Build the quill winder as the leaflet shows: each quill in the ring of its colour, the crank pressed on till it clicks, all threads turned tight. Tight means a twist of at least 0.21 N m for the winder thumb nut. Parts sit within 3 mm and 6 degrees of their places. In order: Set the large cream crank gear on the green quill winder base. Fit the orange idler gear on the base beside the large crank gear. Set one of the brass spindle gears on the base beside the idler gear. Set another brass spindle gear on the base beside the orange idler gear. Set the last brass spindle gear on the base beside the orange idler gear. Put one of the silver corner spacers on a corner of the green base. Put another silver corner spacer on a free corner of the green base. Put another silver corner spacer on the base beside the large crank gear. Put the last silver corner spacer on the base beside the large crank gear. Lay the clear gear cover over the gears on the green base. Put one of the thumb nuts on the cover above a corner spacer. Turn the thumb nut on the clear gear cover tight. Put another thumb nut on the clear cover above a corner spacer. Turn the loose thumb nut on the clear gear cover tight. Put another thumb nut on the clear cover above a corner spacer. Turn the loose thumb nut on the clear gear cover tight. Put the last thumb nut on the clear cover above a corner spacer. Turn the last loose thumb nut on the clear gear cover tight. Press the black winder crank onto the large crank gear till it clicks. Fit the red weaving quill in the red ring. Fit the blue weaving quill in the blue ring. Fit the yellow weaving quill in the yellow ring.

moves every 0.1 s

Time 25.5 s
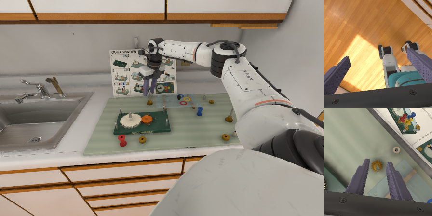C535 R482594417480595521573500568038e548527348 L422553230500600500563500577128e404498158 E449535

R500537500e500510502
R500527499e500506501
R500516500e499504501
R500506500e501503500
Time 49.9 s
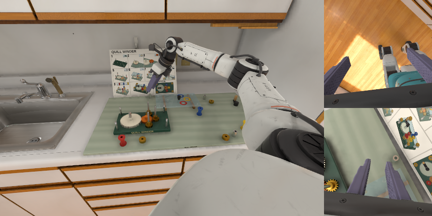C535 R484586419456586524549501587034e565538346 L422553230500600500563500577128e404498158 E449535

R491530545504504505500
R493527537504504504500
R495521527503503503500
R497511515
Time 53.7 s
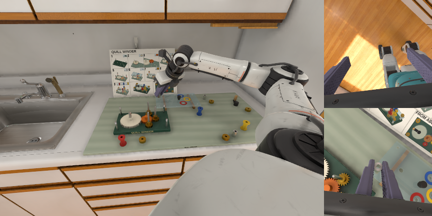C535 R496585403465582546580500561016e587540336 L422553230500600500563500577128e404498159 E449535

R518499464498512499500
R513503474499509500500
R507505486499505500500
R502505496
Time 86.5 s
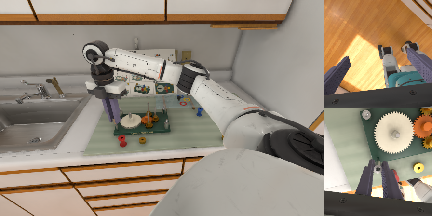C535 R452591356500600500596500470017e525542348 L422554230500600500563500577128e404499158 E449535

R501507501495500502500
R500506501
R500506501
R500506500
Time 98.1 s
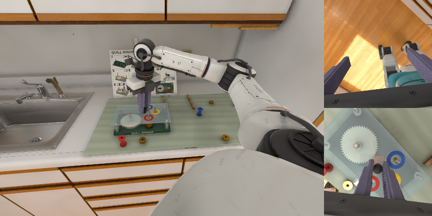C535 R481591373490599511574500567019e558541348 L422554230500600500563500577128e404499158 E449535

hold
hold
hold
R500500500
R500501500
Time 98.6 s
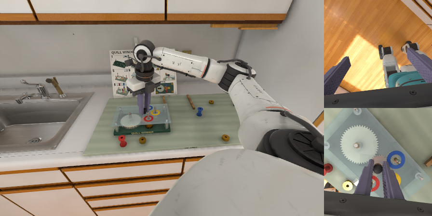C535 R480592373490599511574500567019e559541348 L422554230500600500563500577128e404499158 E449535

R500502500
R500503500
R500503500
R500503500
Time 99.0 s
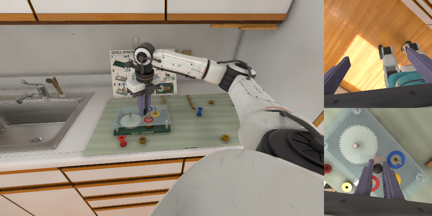C535 R480593373490599511574500567019e559541348 L422554230500600500563500577128e404499158 E449535

R500503500
R500502499
hold
R501500500
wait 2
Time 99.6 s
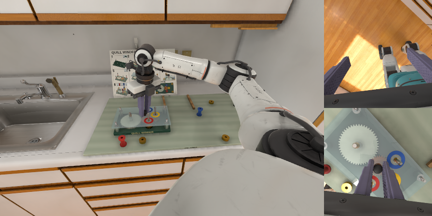C535 R480594373490599511574500567019e559542348 L422554230500600500563500577128e404499158 E449535

R500501500500500500519
hold
hold
hold
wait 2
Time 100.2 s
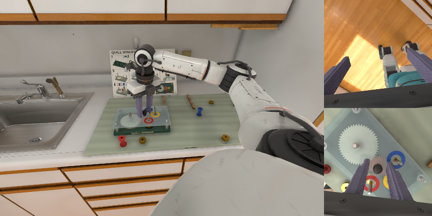C535 R480595373490599511574500567038e559542348 L422554230500600500563500577128e404499158 E449535

R500493499
R500482499
R499470493
R499463482500501500500
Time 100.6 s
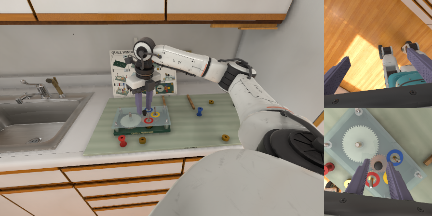C535 R480587372490599511574500567038e558540348 L422554230500600500563500577128e404499158 E449535

R499467469499501499500e497487500
R500480457
R503498452497500497500
R506515454495499496500
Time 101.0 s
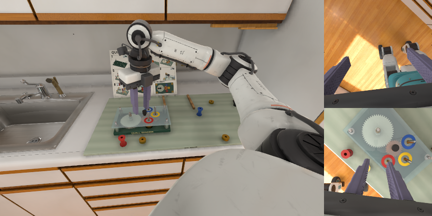C535 R480578355492599510575500566038e557536348 L422554231500600500563500577128e404499159 E449535

R506530463494499495500
R503542477494499495500
R499544489495498496500
R497537497496499497500
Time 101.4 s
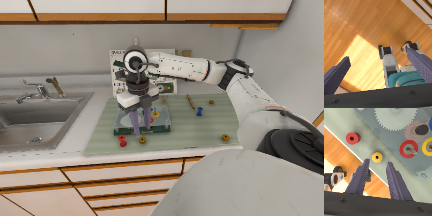C535 R482594343498600502574500568038e556541348 L422554230500600500563500577128e404499158 E449535

R497523501
R498510501
R499502501500499500500
hold
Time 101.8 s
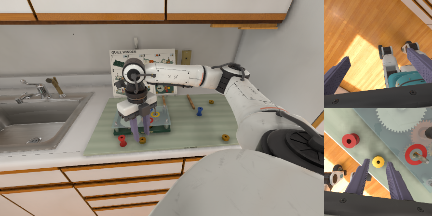C535 R481600344500600500573500568038e555543349 L422554230500600500563500577128e404499158 E449535

R500499500500500500500
R500504500500500500506
R500514501
R500519502
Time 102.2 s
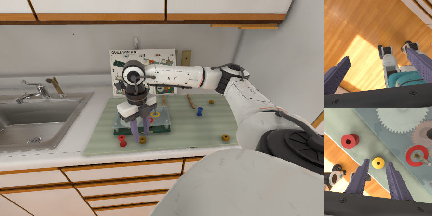C535 R481603344500600500573500568038e555544349 L422554231500600500563500577128e404499158 E449535

R500516501
R500509500
hold
hold
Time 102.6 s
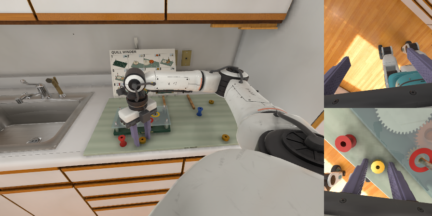C535 R481608344500600500573500568044e556545348 L422554230500600500563500577128e404499158 E449535

R500500500
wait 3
R500500500500500500460
R500500500500500500460
R500500500500500500460
R500500500500500500463
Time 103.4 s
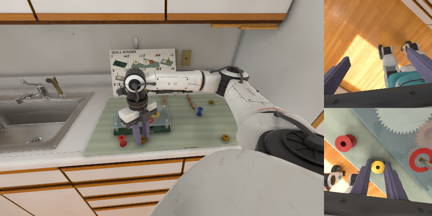C535 R481608344500600500573500568027e556545348 L422554230500600500563500577128e404499158 E449535

hold
hold
R500494499500499500500
R501483498500496500500
R503473496500492500500
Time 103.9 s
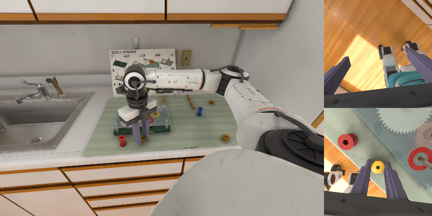C535 R481606344500600500572500569027e556544348 L422554230500600500563500577128e404499158 E449535

R504468493500487500500
R502469495500484500500e499488500 Le500500499
R498473502500483500500
R493477509500483500500
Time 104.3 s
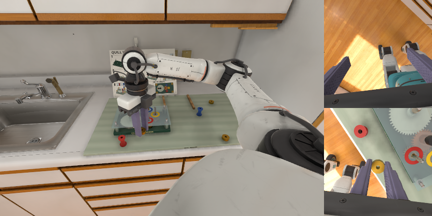C535 R482592342499600500556500583027e555540349 L422554231500600500563500577128e404499158 E449535

R488481516500482500500
R484484524500483500500
R480488530500483499500
R477492534500483499500
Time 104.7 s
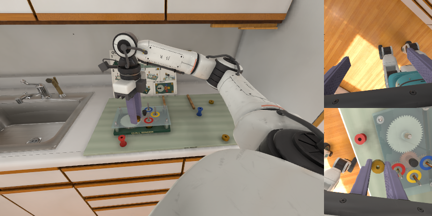C535 R475584352500600499529501596027e547538350 L422554230500600500563500577128e404499158 E449535

R476495537501483500500
R475498537501483500500
R476501538501482500500
R476505538501482501500
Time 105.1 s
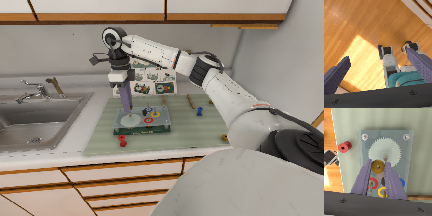C535 R466583366501600498507501600027e533536349 L422554230500600500563500577128e404498158 E449535

R476509538502483501500
R479512534502485501500
R484513527501488501500
R490511517501492501500
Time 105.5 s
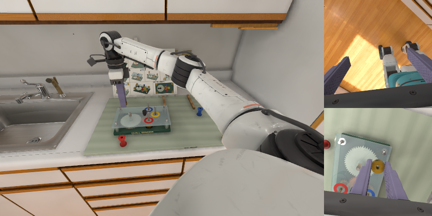C535 R456586381501600499482501598027e519535346 L422554230500600500563500577128e404498158 E449535

R495507508
R499503502
hold
hold
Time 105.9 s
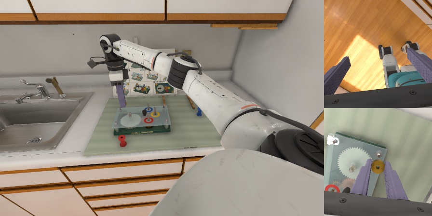C535 R455589384500600500478500597027e517536346 L422554230500600500563500577128e404499158 E449535

R492501498
R485502496
R488503497
R495503499501500500500
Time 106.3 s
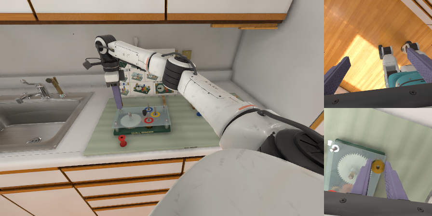C535 R450590383500600500478500597027e513536344 L422554231500600500563500577128e404499158 E449535

R500505500
R501506500
R500507500
R500508500
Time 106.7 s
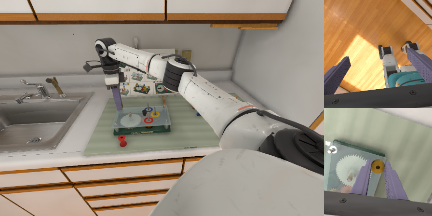C535 R450592383500600500478500597027e513537344 L422554230500600500563500577128e404499158 E449535

hold
hold
hold
R500502500500522500500
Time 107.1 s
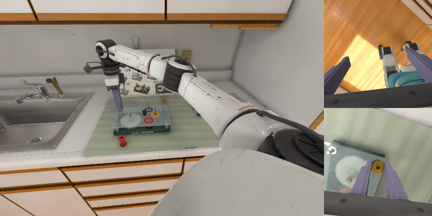C535 R450593383500600500482500598027e513537344 L422554231500600500563500577128e404499158 E449535

R500502500500543500500
R500502500500551500500
R500502500500552500500
R500502500500552500500
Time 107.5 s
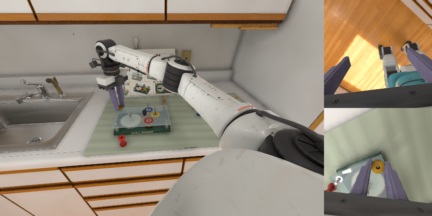C535 R450593383500600500546500589027e513538344 L422554231500600500563500577128e404499158 E449535

R500502500500552500500
R500502500500552500500
R500502500500552500500
R500502500500552500500
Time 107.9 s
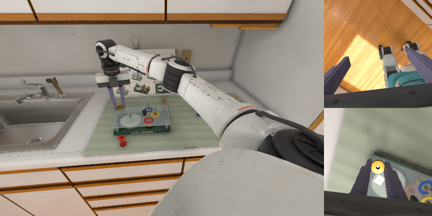C535 R450593383500600500595500531027e513538344 L422554231500600500563500577128e404499158 E449535

R500502500500552500500
R500502500500552500500
R500502500500552500500
R500502500500552500500
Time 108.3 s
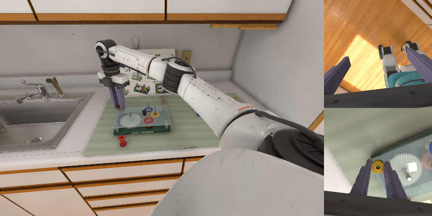C535 R450593383500600500584500446027e513539344 L422554231500600500563500577128e404499159 E449535

R500502500500552500500
R500502500500552500500
R500502500500552500500
R499502500500552500500
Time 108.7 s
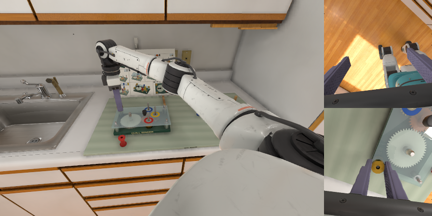C535 R450593383500600500522500402027e513539344 L422554231500600500563500577128e404499159 E449535

R499502500500548500500
R499502500500530500500
R499502500500511500500
hold
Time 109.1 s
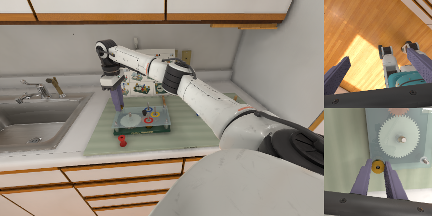C535 R450593383500600500486500401027e513539344 L422554231500600500563500577128e404499158 E449535

hold
R499502500500500500515
hold
hold
hold
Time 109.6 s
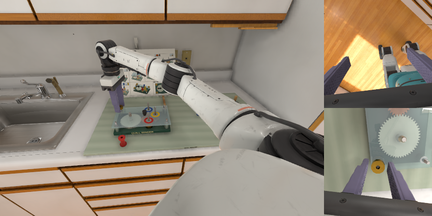C535 R450594383500600500486500401042e513540344 L422554230500600500563500577128e404499158 E449535

R500501500500497500500
R500500500500479500500
R500500500500459500500
R500499500500450500500
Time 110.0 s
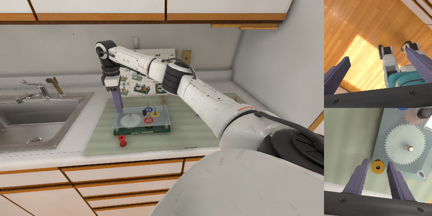C535 R450594383500600500518500402042e513539344 L422554230500600500563500577128e404499158 E449535

R500499500500448500500
R500500500500448500500
R500500500500449500500
R500500500500449500500
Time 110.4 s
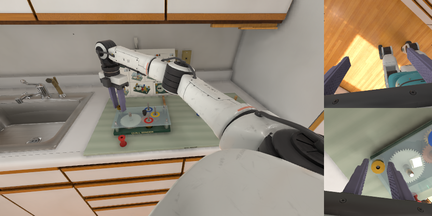C535 R450594383500600500587500451042e513539344 L422554230500600500563500577128e404499158 E449535

R500500501500448501500
R500500500500448501500
R500500500500449500500
R500500500500449500500
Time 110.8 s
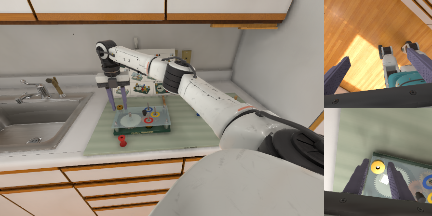C535 R450594383500600500596500527042e513539344 L422554230500600500563500577128e404499158 E449535

R500500500500448500500
R500500501500448500500
R500500500500449500500
R500500500500449500500
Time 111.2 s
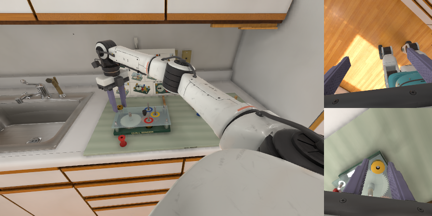C535 R450594383500600500557500582042e513538344 L422554230500600500563500577128e404499158 E449535

R500500500500448501500
R500500500500448501500
R500500500500449500500
R500500500500449499500
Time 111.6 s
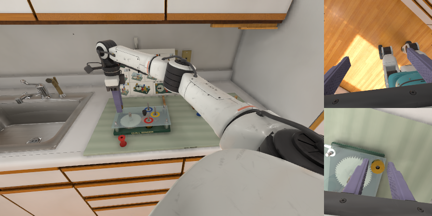C535 R450594383500600500482500598042e514538344 L422554230500600500563500577128e404499158 E449535

R500500500500448500500
R500500500500448500500
R500500500500449500500
R500500500500449500500
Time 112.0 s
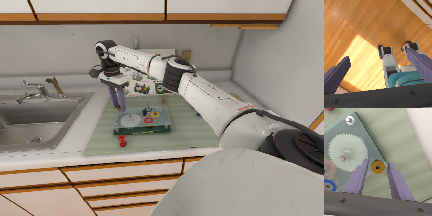C535 R450594383500600500413500549042e513537344 L422554230500600500563500577128e404499158 E449535

R500500500500448500500
R500500500500448500500
R500500500500449500500
R500500500500449500500
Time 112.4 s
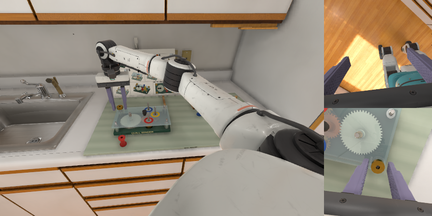C535 R450594383500600500404500473042e514537344 L422554230500600500563500577128e404499158 E449535

R500500500500452500500
R500500500500470500500
hold
hold
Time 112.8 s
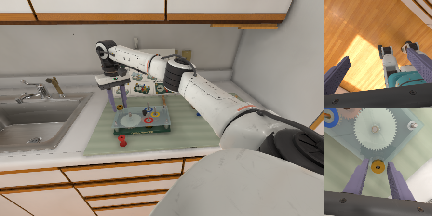C535 R450594383500600500420500440042e514537344 L422554230500600500563500577128e404499158 E449535

R500500500500500500500
hold
R500500500500500500460
R500500500500500500460
R500500500500500500460
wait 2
R500500500500500500473
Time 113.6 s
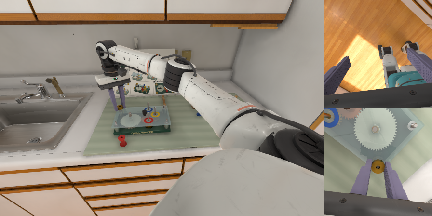C535 R450594383500600500420500440027e514537344 L422554230500600500563500577128e404499158 E449535

R500500500500504500500
R500500500500522500500
R500500500500541500500
R500500500500550500500
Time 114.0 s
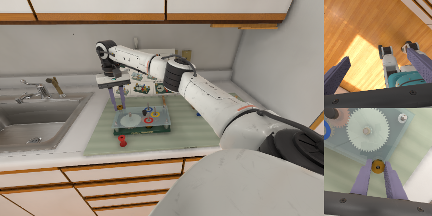C535 R450594383500600500405500469027e514537344 L422554230500600500563500577128e404499158 E449535

R500500500500551500500
R500500500500551500500
R500500500500552500500
R500500500500552500500
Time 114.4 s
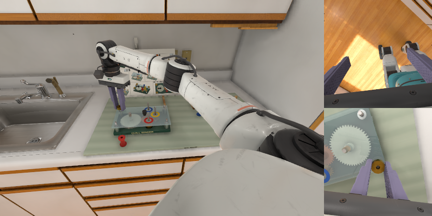C535 R450594383500600500411500545027e514537344 L422554230500600500563500577128e404499158 E449535

R500500500500552500500
R500500500500551500500
R500500500500551500500
R500500500500552500500
